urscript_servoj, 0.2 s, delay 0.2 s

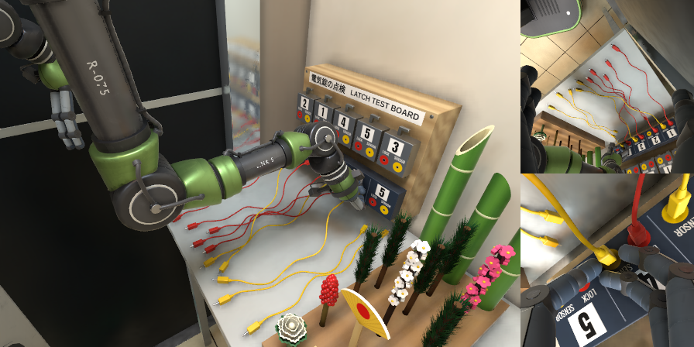R joints 61 -2 96 -28 -71 -45, 305 -688 901, 47 -58 -66, 87 17 46, 6, tips 0 -14 144, 12 19 146, -12 -1 140. L joints -60 -2 140 -25 -94 -144, 309 -92 1113, 8 -21 -97, 96 -26 14, 126, tips 0 75 145, 12 -74 147, -12 -74 147. Torso joints 727. Base. Camera -282 -404 1370, 83 -4 -56, -5 -100 0
servoj([1.0636, -0.0293, 1.6787, -0.4886, -1.2377, -0.7776]) # right
rq_move(243) # right
set_thumb([0.000, -0.014, 0.144]) # right
set_index([0.012, 0.019, 0.146]) # right
set_middle([-0.012, -0.001, 0.140]) # right
servoj([-1.0435, -0.0332, 2.4386, -0.4300, -1.6369, -2.5143]) # left
rq_move(0) # left
set_thumb([0.000, 0.075, 0.145]) # left
set_index([0.012, -0.074, 0.147]) # left
set_middle([-0.012, -0.074, 0.147]) # left
set_torso([0.727])
set_base([0.000, 0.000, 0.0000])

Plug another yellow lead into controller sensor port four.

servoj([1.0416, -0.0480, 1.6921, -0.5301, -1.2442, -0.7464]) # right
rq_move(207) # right
set_thumb([0.000, -0.018, 0.145]) # right
set_index([0.012, 0.017, 0.146]) # right
set_middle([-0.012, 0.028, 0.148]) # right
servoj([-1.0428, -0.0323, 2.4370, -0.4295, -1.6365, -2.5147]) # left
